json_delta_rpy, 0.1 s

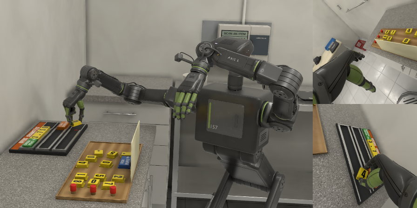R 342 -612 60, -9 5 -99, 94 -31 -10, 18, tips 15 24 124, 15 69 125, 7 45 63, -10 43 55, -22 42 51. L 426 -9 237, 0 0 -100, -100 0 0, 96, tips 15 12 123, 21 -106 124, 4 -106 125, -13 -107 122, -28 -104 102. Base. Camera 1713 714 671, -81 -53 -27, -55 83 3

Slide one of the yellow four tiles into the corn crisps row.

{"right": {"position": {"x": -11.2, "y": -21.8, "z": -0.4}, "rotation": {"roll": 0.1, "pitch": 0.2, "yaw": -9.2}, "grip": 0.03}}
